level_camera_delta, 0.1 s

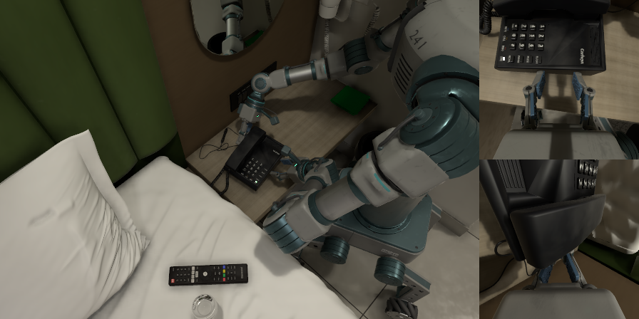R -22 1044 747, -35 74 -57, -45 -67 -59, 0. L 110 1051 639, -52 69 50, 61 -11 78, 51. Base. Camera 1106, -2 84 54, 100 3 0

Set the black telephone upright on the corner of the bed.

R507502494498498498500 L491498506501500502499 B500500500
